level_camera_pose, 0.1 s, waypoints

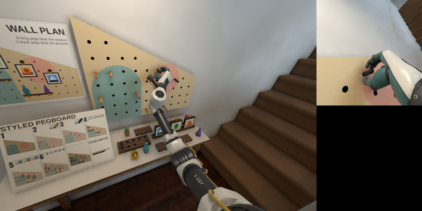R 21 199 717, -38 -4 92, 81 -50 31, 27, tips 15 26 124, 24 68 125, 6 67 125, -10 41 59, -22 41 54. Base. Head -40 26. Camera 647, 4 52 85, 100 -8 0
R505550429462496592581450531027t500500500i500500500m500500500r500500500l500500500 B500500500 E500500

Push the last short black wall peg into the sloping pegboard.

Rt500499500i500499500m500501500r500500504l501499503 E502500
